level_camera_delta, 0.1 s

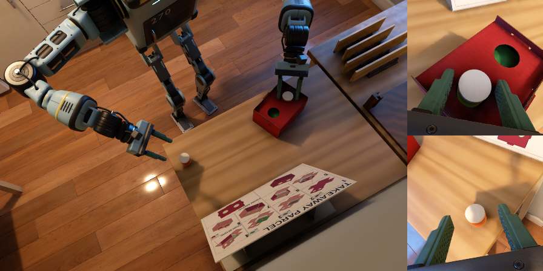R -237 910 343, 74 64 -20, -26 0 -97, 58. L 204 943 547, -13 64 -76, -99 -1 16, 54. Base. Camera 1038, -10 91 39, 99 11 0

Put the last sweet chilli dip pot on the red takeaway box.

R500501500 L500498501
